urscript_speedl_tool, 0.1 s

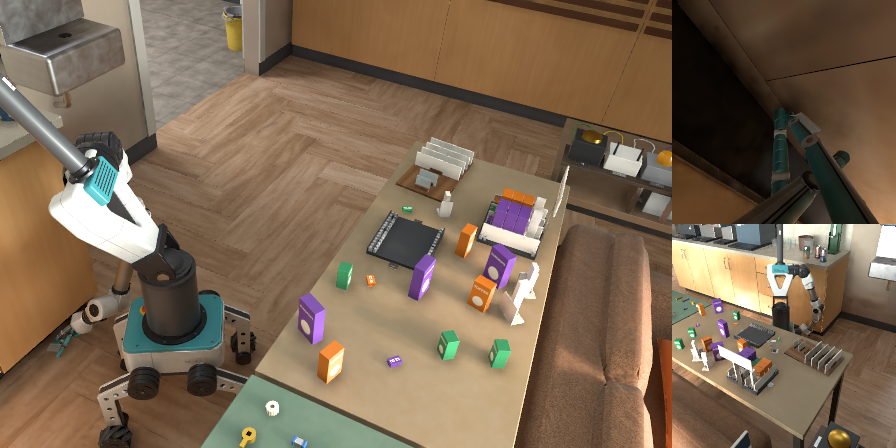R -910 1763 1382, -69 72 6, 11 18 -98, 49, tips 0 79 173, -4 6 213, -2 -5 213. Base. Camera 1781, 5 63 78, 100 -8 0

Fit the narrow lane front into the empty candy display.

speedl(in_tool([0.017, 0.041, -0.021, 0.00, 0.17, -0.01]), a=5)
rq_move(189)
set_thumb([0.000, 0.000, 0.000])
set_index([0.000, 0.000, 0.000])
set_middle([0.000, 0.000, 0.000])
set_base([0.000, 0.000, 0.00])
